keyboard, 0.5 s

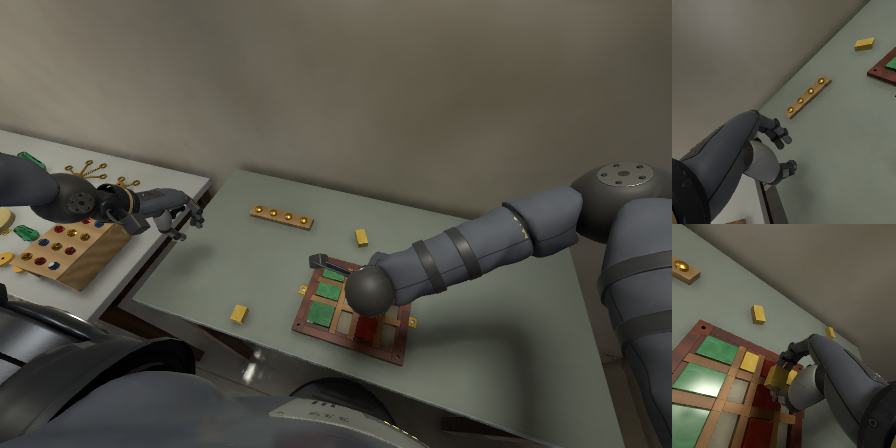R 87 558 250, 1 100 0, 48 0 88, 30, tips 15 23 124, 24 68 126, 7 68 125, -10 42 56, -22 41 51. L -333 473 344, 0 100 0, -44 0 -90, 25, tips 15 -27 125, 24 -67 125, 6 -67 125, -10 -40 66, -21 -39 60. Base. Camera 637, 0 80 60, 100 0 0

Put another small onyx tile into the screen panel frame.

R> a44 f21 s10 q10 x15
